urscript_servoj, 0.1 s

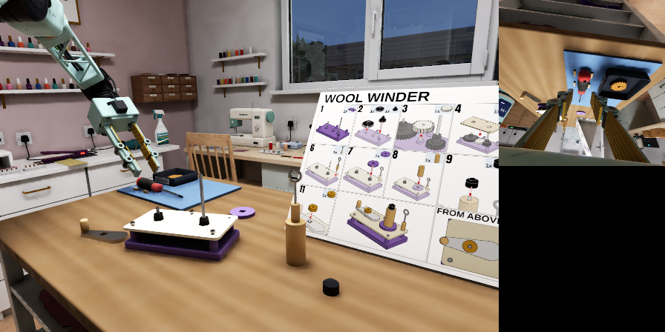R joints -38 74 41 -28 101 -38, 842 427 79, -13 -69 -71, 98 -19 0, 48. Torso joints 160. Base. Camera 208 -296 270, 84 49 -22, 50 -87 -4
servoj([-0.6574, 1.2924, 0.7091, -0.4958, 1.7585, -0.6605])
rq_move(185)
set_torso([0.160])
set_base([0.000, 0.000, 0.0000])

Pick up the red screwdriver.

servoj([-0.6580, 1.2916, 0.7110, -0.4969, 1.7569, -0.6598])
set_base([0.000, 0.000, -0.0003])
